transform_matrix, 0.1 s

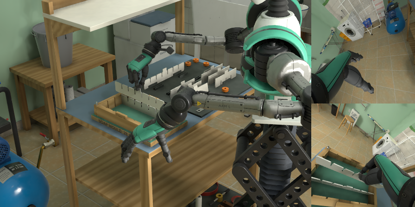R 534 -190 961, 6 8 -99, 63 77 10, 0, tips 15 39 124, 17 52 126, 7 45 65, -10 42 58, -22 41 52. L 336 449 1069, 0 0 -100, -100 0 0, 96, tips 15 12 123, 21 -106 124, 4 -106 125, -13 -107 122, -28 -104 102. Base. Camera 46 1548 1833, 21 -86 -47, -98 -22 -3
right matrix: -0.771 0.634 0.060 0.534 0.637 0.767 0.083 -0.190 0.007 0.102 -0.995 0.961; gripper: 0.000; thumb: 0.015 0.039 0.124; index: 0.017 0.052 0.126; middle: 0.007 0.045 0.065; ring: -0.010 0.042 0.058; little: -0.022 0.041 0.052
left matrix: 0.000 -1.000 0.003 0.336 -1.000 0.000 -0.001 0.449 0.001 -0.003 -1.000 1.069; gripper: 0.096; thumb: 0.015 0.012 0.123; index: 0.021 -0.106 0.124; middle: 0.004 -0.106 0.125; ring: -0.013 -0.107 0.122; little: -0.028 -0.104 0.102
base: 0.000 0.000 0.000

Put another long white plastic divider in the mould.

right matrix: -0.797 0.601 0.054 0.535 0.604 0.793 0.085 -0.180 0.008 0.100 -0.995 0.946; thumb: 0.016 0.047 0.122; index: 0.018 0.045 0.124; ring: -0.010 0.041 0.058; little: -0.021 0.041 0.052
